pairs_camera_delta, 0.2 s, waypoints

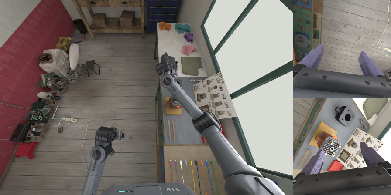R 185 -129 726, 45 16 88, 57 -81 -15, 94. L -203 266 669, 0 40 92, -100 2 -1, 94. Base. Head -2 66. Camera 1007, 0 -40 -92

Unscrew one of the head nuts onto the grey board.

R: position x=+27 y=+23 z=+15 rotation rx=+1.7 ry=-1.1 rz=+20.0 | L: position x=+0 y=+0 z=+0 | base forward=+0 left=+0 turn_left=+0.0
